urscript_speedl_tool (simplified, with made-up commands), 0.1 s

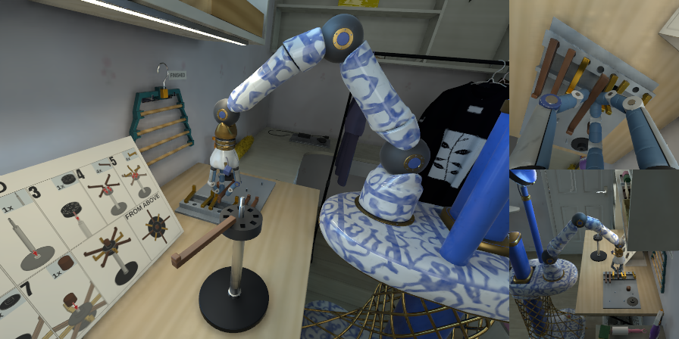R -66 383 659, 0 100 1, -95 0 31, 8, tips 0 -17 146, 7 7 143, -7 7 144. Base. Camera 1316, 4 41 91, 100 -9 0

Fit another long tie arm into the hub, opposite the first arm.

speedl(in_tool([0.023, -0.025, -0.079, -0.18, 0.08, 0.00]), a=5)
rq_move(255)
set_thumb([0.000, 0.000, 0.000])
set_index([0.000, 0.000, 0.000])
set_middle([0.000, 0.000, 0.000])
set_base([0.000, 0.000, 0.00])
